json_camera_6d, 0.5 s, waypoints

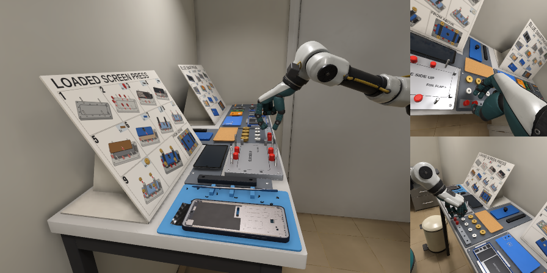R 206 -36 677, 6 95 30, -79 -14 59, 19, tips 15 30 124, 24 64 126, 6 64 125, -10 41 66, -21 39 59. Base. Camera 240, -6 -95 -31
{"arm": {"position": [0.206, -0.036, 0.677], "rotation": [-0.605, 0.273, -0.748, -0.794, -0.140, 0.592], "gripper": 0.019, "thumb": [0.015, 0.030, 0.124], "index": [0.024, 0.064, 0.126], "middle": [0.006, 0.064, 0.125], "ring": [-0.010, 0.041, 0.066], "little": [-0.021, 0.039, 0.059]}, "base": [0.000, 0.000, 0.000]}

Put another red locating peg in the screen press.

{"arm": {"position": [0.215, -0.035, 0.691], "rotation": [-0.605, 0.273, -0.748, -0.794, -0.141, 0.591], "gripper": 0.019, "thumb": [0.015, 0.030, 0.124], "index": [0.024, 0.065, 0.126], "middle": [0.006, 0.064, 0.125], "ring": [-0.010, 0.041, 0.066], "little": [-0.021, 0.039, 0.060]}, "base": [0.000, 0.000, 0.000]}
